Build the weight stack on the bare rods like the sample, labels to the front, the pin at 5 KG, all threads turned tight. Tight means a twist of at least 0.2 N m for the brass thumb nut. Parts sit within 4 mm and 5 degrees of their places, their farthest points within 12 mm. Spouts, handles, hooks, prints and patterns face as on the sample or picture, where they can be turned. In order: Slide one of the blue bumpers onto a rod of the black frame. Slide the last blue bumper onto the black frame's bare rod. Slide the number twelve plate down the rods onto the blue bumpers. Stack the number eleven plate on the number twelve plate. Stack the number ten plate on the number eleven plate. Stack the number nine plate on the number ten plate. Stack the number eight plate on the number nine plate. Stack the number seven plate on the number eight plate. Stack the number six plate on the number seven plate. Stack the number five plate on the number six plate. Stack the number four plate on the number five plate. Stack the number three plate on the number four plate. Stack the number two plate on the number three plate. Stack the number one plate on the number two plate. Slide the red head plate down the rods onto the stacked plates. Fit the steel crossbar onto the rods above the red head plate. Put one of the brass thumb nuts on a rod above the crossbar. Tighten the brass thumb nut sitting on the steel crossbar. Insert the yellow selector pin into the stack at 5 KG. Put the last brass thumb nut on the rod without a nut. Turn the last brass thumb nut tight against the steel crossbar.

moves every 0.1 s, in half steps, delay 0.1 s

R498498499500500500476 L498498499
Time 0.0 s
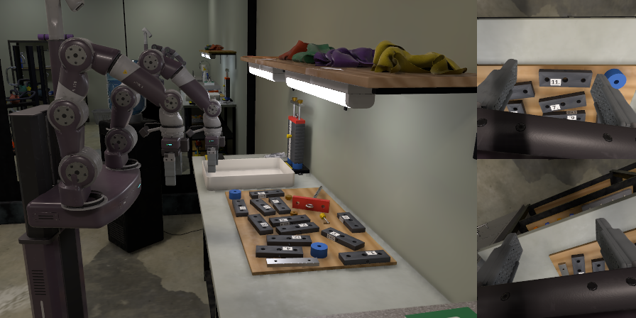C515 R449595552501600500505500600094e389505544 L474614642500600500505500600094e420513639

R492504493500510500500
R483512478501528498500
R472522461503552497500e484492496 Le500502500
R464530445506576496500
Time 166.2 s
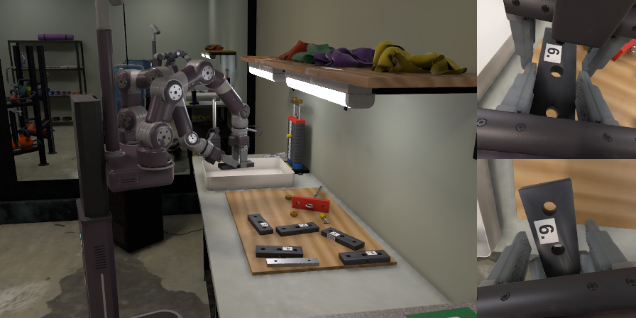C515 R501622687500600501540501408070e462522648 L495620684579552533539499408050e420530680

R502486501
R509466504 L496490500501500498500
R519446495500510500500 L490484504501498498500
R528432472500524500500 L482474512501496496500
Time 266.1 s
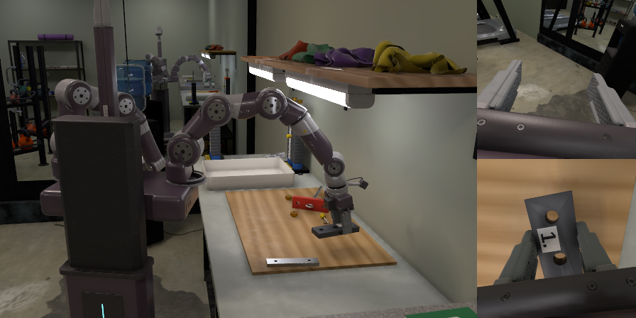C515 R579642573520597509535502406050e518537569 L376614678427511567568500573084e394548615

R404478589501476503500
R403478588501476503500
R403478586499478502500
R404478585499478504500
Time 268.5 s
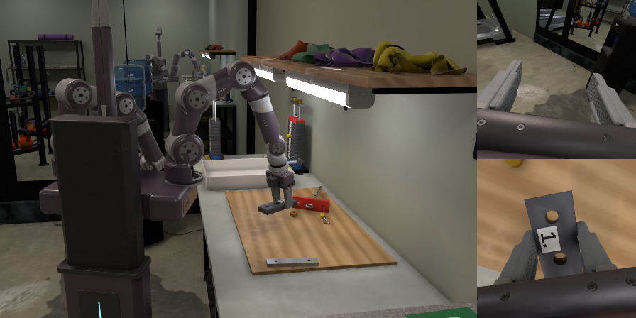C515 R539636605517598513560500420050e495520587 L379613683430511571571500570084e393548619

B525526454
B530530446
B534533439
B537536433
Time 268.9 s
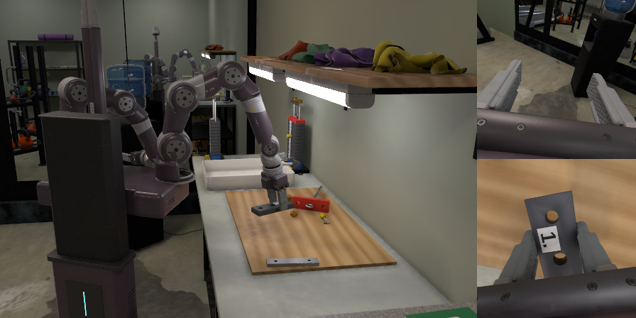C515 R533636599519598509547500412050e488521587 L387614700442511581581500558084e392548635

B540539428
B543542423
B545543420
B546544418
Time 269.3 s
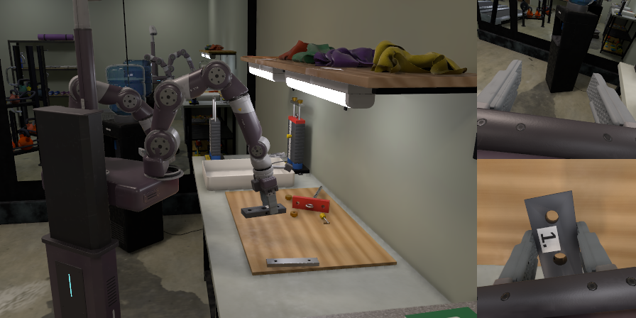C515 R524636590520598505526500403050e477521589 L404613722462511592592500539084e394548657

B547544417
B546544418
B546543419
B544542421
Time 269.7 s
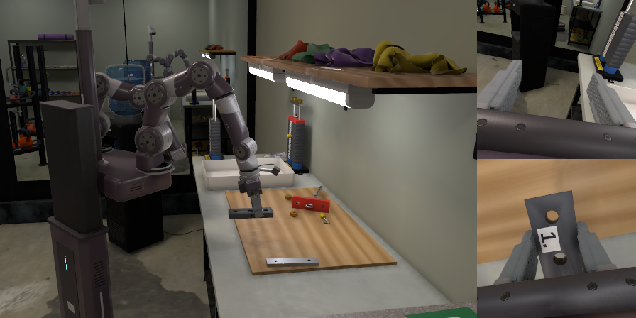C515 R513636583521598500502499400050e467521594 L429614740485511598599500515084e403548679

B542540425
B539538430
B535535437
B531531443
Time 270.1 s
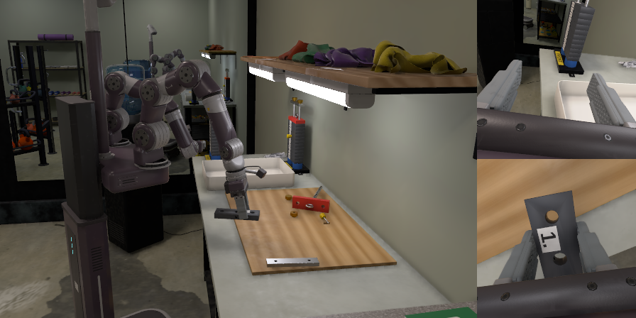C515 R503636580521598496483499401050e460521598 L450614750504511599600500496084e411548693

B527527450
B522523459
B517518468
B512513477
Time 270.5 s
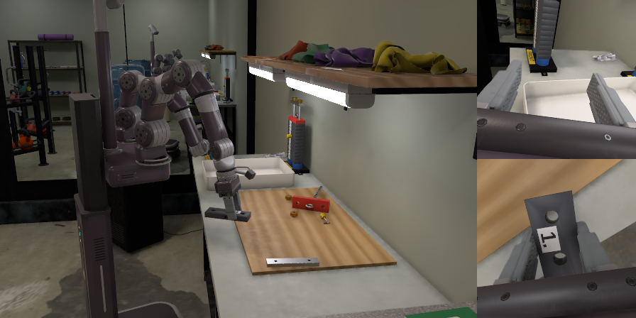C515 R495636579520598493468499405050e454521604 L467614755518511598598500481084e422548706

B507507487
hold
hold
hold
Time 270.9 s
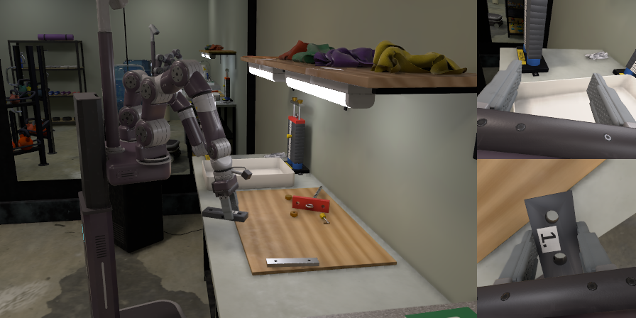C515 R493636579519598492466499406050e454521605 L470614755521511597598500479084e424548708

hold
hold
hold
hold
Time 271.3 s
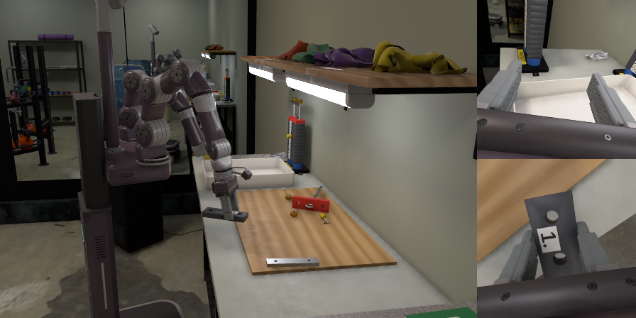C515 R493636579519598492466499406050e454521605 L470614756521511597598500479084e424548708

hold
R502484522500494500500
R509472547499486497500
R518460578498478495500
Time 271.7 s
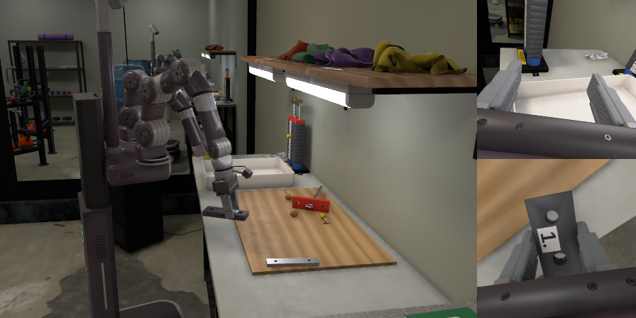C515 R494635582520598493469499405050e454520606 L470614755521511597598500479084e424548708

R527454601498472493500
R531452618501468492500
R532456625501466492500
R531460628501464492500
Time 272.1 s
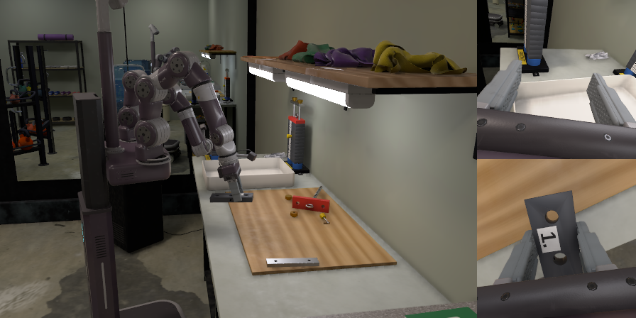C515 R501626607528596497492499400050e450513622 L470614756521511597598500479084e424548708

R529464632501464492500
R529468634504464491500 L496500500
R526470635504464491500
R524472634503464493500 L496498500
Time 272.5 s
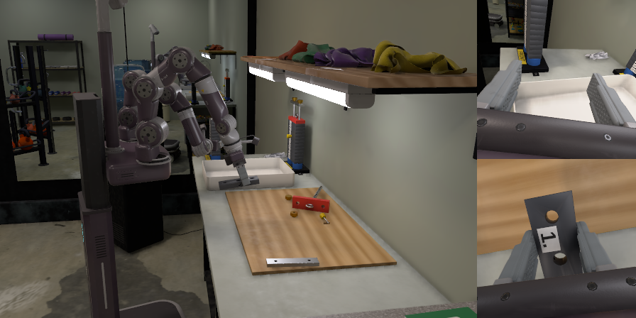C515 R508621636534594506518500402050e448511633 L470614755521511597598500479084e424548708

R521474636503464493500
R521476637504464491500
R518478638504466491500
R514480639506466491500 L496500500
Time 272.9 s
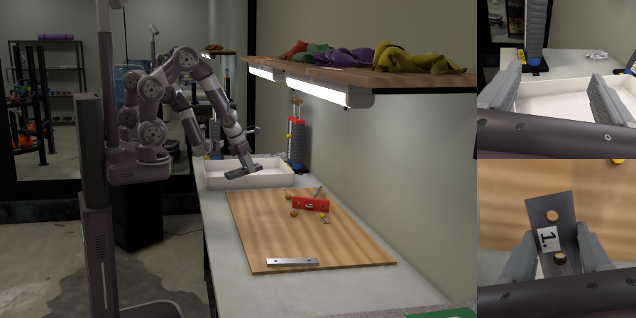C515 R512618664537591517541500409050e450510643 L470614755521511597598500479084e424548708

R511482640506464491500 L496500500500502500500
R509484639507464492500
R507486639507466492500
R503488639507466492500
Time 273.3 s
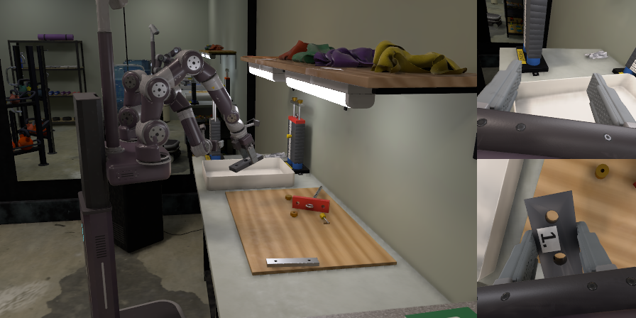C515 R514617694536588530563501422050e453515653 L470614755522511597598500478084e424548707

R500490640507466492500 L496498499
R498496639507466494500 L488500487500506500500
R495500638509466495500 L487502473500512500500
R491502630509468495500 L516506448500518500500
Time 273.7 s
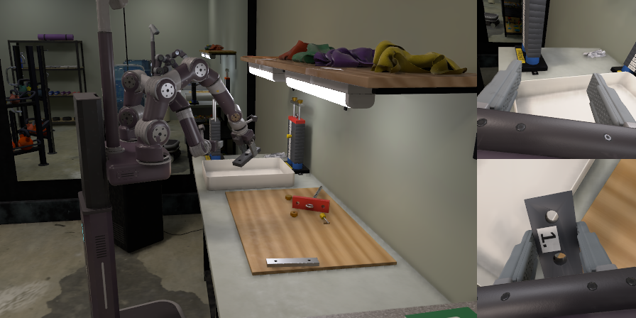C515 R514618724531585543580501440050e456523665 L469614753526511596597501474084e422548706

R489504618509470493500 L555508427500522500500
R493504588507476494500 L583506417500520500500
R495500556505484498500 L596504415500518500500
R497494529 L602504418500516500500
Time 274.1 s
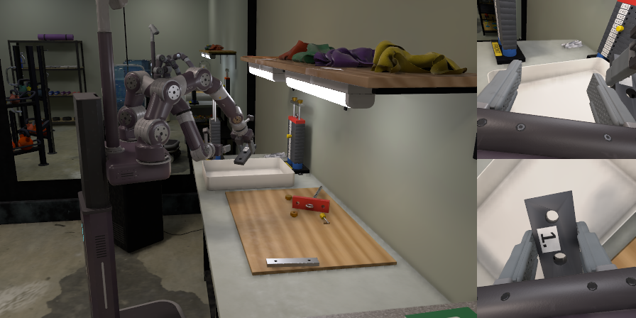C515 R512620744525582552589501455050e458532674 L484616737539511592592501461084e427553699

L599504430501512498500
L586508472501510498500
L571514515
L549514539
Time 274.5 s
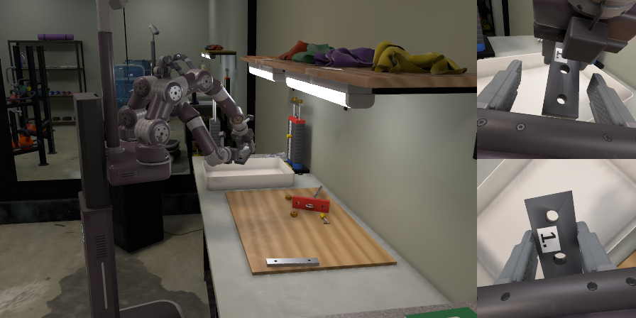C515 R512620745525581552589501455050e458532675 L503618730544511589590501456084e435561696

L528510539
L510504523
R495492496499500497500
hold
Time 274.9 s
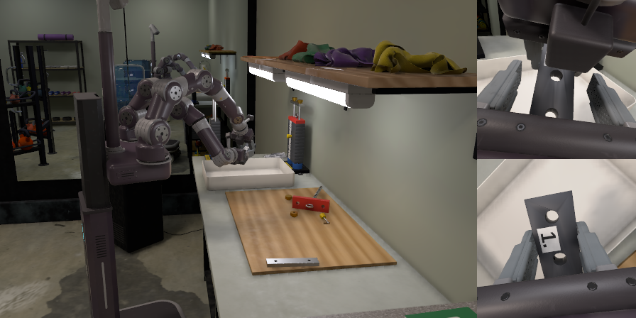C515 R512620745526581552589500455050e458532675 L507620736545511589589500455084e437563699

L498498499
hold
hold
R499494497 L498496499
